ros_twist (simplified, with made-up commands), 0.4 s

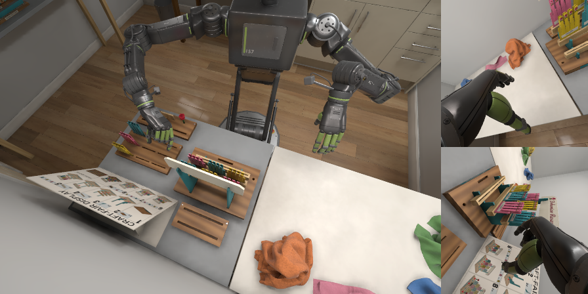R 567 -312 216, 63 -12 -76, 18 98 0, 45, tips 15 6 124, 15 88 126, 7 43 75, -10 40 66, -21 39 59. L 435 249 235, 0 0 -100, -100 0 0, 96, tips 15 12 123, 21 -106 124, 4 -106 125, -13 -107 122, -28 -104 102. Base. Camera 870 13 876, -45 -13 -88, -21 98 -3

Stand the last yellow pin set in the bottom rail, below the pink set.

right_twist: {linear: {x: -0.022, y: -0.230, z: -0.069}, angular: {x: -0.01, y: 0.00, z: 0.02}}
right_gripper: {position: 0.045}
right_thumb: {thumb_x: 0.000, thumb_y: 0.000, thumb_z: 0.000}
right_index: {index_x: 0.000, index_y: 0.000, index_z: 0.000}
right_middle: {middle_x: 0.000, middle_y: 0.000, middle_z: 0.000}
right_ring: {ring_x: 0.000, ring_y: 0.000, ring_z: 0.000}
right_little: {little_x: 0.000, little_y: 0.000, little_z: 0.000}
left_twist: {linear: {x: 0.000, y: -0.001, z: 0.000}, angular: {x: 0.00, y: 0.00, z: 0.00}}
left_gripper: {position: 0.096}
left_thumb: {thumb_x: 0.000, thumb_y: 0.000, thumb_z: 0.000}
left_index: {index_x: 0.000, index_y: 0.000, index_z: 0.000}
left_middle: {middle_x: 0.000, middle_y: 0.000, middle_z: 0.000}
left_ring: {ring_x: 0.000, ring_y: 0.000, ring_z: 0.000}
left_little: {little_x: 0.000, little_y: 0.000, little_z: 0.000}
cmd_vel: {linear: {x: 0.000, y: 0.000}, angular: {z: 0.000}}
